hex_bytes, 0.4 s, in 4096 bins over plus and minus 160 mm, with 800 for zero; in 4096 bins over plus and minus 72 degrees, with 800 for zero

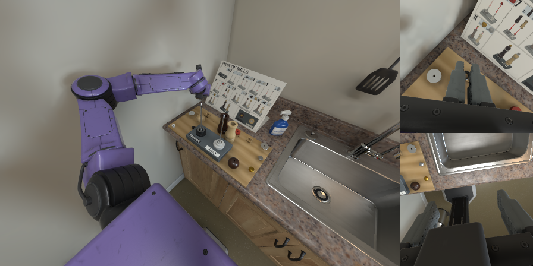R 480 117 170, 0 100 0, 76 0 -66, 94. L 18 413 650, 16 71 68, 97 0 -23, 11. Base. Head 41 49. Camera 603, 0 75 66, 100 0 0

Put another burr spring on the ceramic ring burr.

800800800800800800000754A384097FA7F97FCFFF800800800800800
